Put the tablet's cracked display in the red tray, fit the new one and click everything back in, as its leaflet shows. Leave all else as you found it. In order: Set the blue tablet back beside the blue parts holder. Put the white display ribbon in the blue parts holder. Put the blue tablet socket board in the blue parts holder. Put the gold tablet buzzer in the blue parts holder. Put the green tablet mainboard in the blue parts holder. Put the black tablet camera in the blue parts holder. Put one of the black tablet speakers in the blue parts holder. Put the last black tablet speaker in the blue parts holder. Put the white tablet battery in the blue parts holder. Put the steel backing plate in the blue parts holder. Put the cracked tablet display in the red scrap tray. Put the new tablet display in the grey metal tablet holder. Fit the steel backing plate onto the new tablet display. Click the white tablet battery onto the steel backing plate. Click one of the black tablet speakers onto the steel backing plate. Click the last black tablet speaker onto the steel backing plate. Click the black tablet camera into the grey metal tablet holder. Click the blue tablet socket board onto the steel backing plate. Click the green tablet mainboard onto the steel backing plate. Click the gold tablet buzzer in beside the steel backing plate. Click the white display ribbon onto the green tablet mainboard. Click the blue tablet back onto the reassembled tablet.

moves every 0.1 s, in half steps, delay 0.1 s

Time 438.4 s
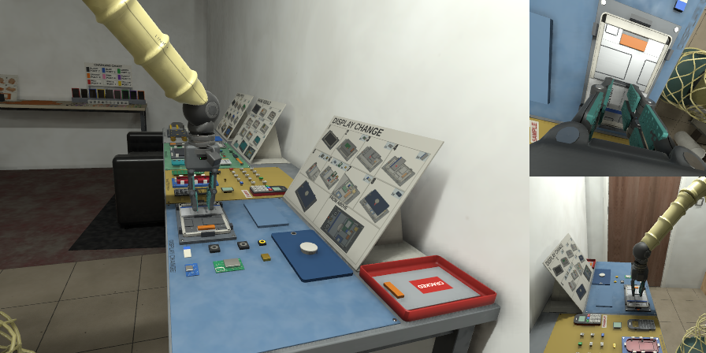C517 R468572434502600498405501470027e400436371

R532496405483500494500e490490489
R531498404483500494500
R534498401483500494500
R532498407483500494500
R526506424486500496500e502502501
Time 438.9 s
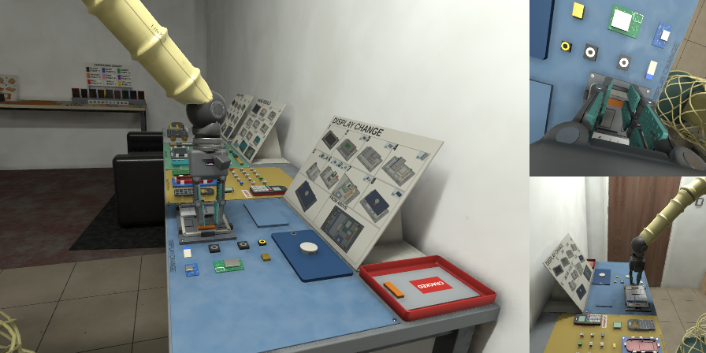C517 R477571408506598483405501470027e398434369

R519518443488500497500e509506504
R511526466e512510512
R503524488
R500512500
R499504502
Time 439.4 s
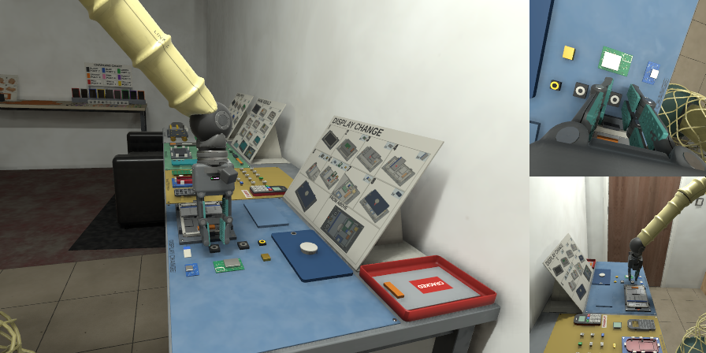C517 R481576397508597477405501470027e401436370

hold
hold
hold
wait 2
R502506501
R502512501
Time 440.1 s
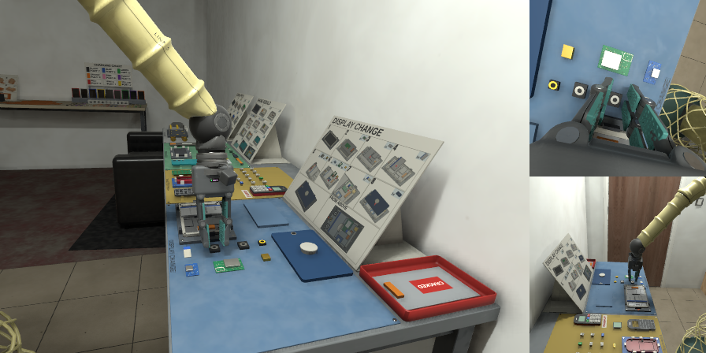C517 R481576398508597477405501470027e401436371

R499514502
R499512502500498500500
R500506500
hold
hold
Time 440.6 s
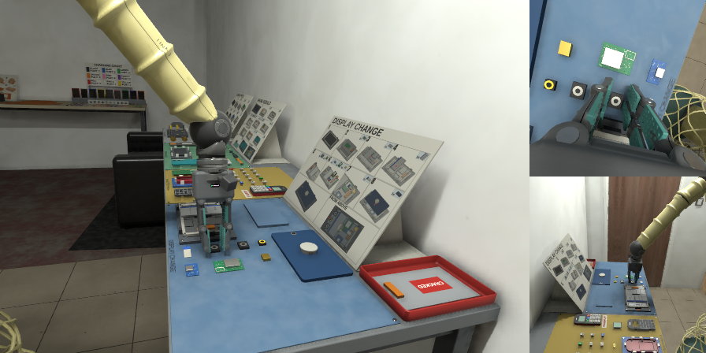C517 R481579398508597477405501469027e402437372

hold
R500500500500500500488
hold
hold
hold
R500490500
